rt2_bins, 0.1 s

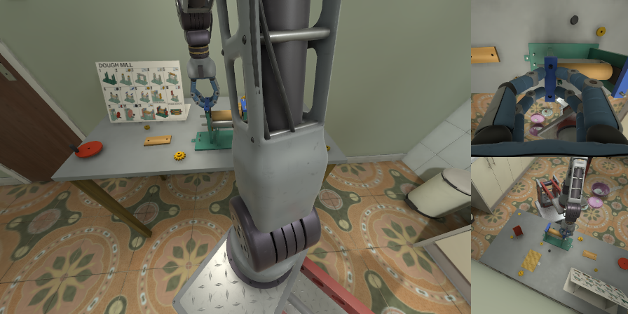R 726 -242 190, 1 -1 -100, -70 -71 0, 12, tips 19 -12 146, 18 16 146, -18 15 146, -18 -14 146. Base. Head -51 47. Camera 291 128 480, 43 -53 -73, -78 -62 0

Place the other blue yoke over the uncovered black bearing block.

0 128 128 126 128 128 128 255 128 128 128 128 128 128 128 128 128 128 128 128 128 128 128 128 128
